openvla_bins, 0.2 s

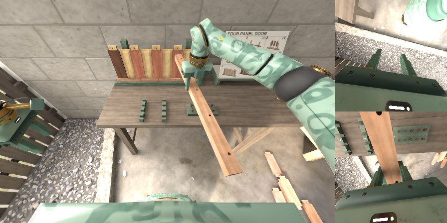R 115 -113 533, 0 62 78, 98 -14 11, 40. L -411 97 375, 2 66 75, 24 73 -64, 52. Base. Head 0 51. Camera 604, 0 -62 -78

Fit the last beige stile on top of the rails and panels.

125 129 129 128 144 152 69 157 109 141 110 128 109 121 128 128 128 128 128
